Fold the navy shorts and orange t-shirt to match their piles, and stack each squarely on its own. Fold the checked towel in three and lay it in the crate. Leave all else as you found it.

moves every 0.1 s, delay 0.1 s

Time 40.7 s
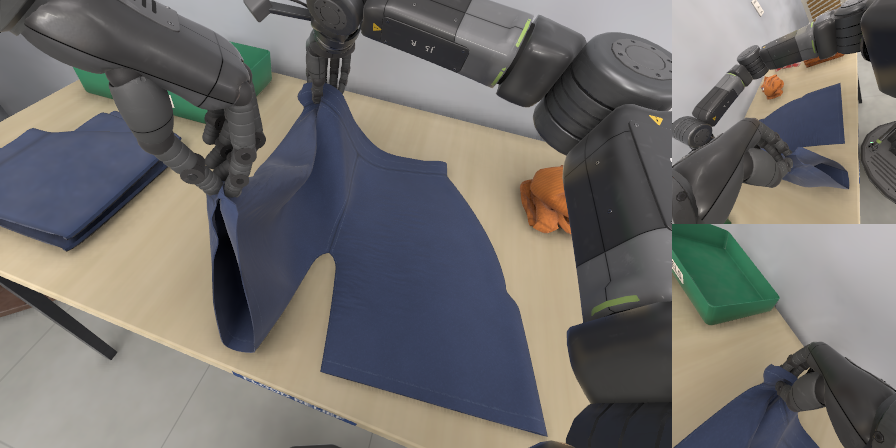C551 R499580390499600500488500599000t517546621i524559626m504556624r488552622l472554609e572540329 L481548299500600500407500464000t517455622i521441626m504447624r488451622l472449609e397530255 E474541

R505494500
hold
hold
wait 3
R498498498
hold
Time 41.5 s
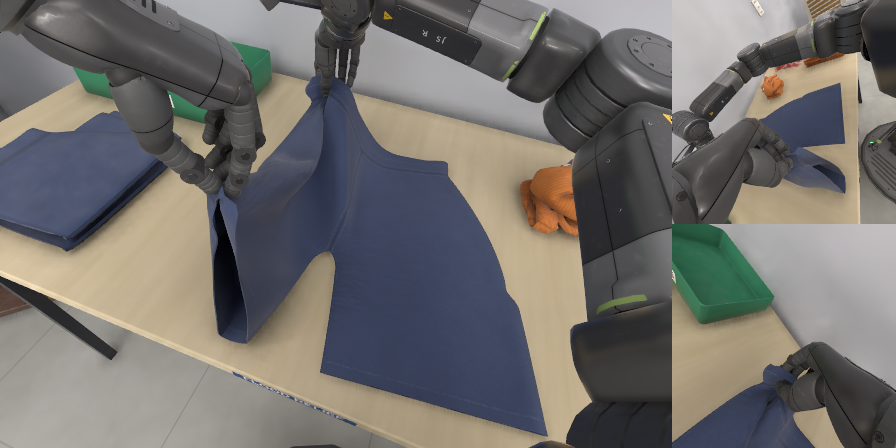C551 R501578390500600500489500599000t517546621i524559626m504556624r488552622l472554609e574539328 L481548299500600500407500464000t517455622i521441626m504447624r488451622l472449609e397530255 E474541

hold
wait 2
B498498500
B490490500
B478479501
B468469501
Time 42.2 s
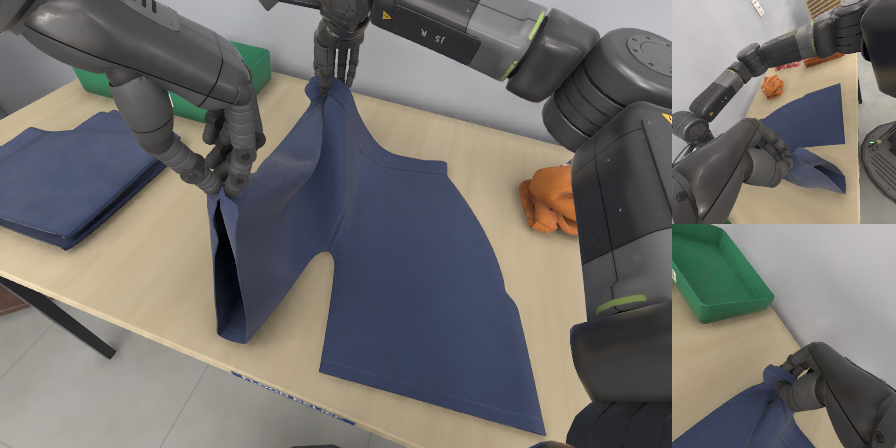C551 R502578390501600500489500599000t517546621i524559626m504556624r488552622l472554609e575539328 L481548299501600499407501464000t517455622i521441626m504447624r488451622l472449609e398530254 E474541

B462464501
B462463500
B466467501
R496501501500500500500 B475476501
B486487501
